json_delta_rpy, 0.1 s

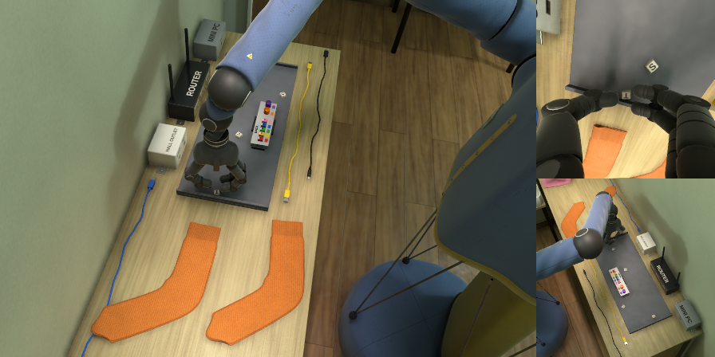R 715 231 37, 0 0 -100, -86 -51 0, 19, tips 0 -22 159, 15 20 160, -15 20 160. Camera 315 925 1098, 22 -58 -79, -89 -44 8

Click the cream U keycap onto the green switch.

{"arm": {"position": {"x": -0.5, "y": -0.1, "z": -3.0}, "rotation": {"roll": 0.0, "pitch": -0.2, "yaw": 0.2}}}
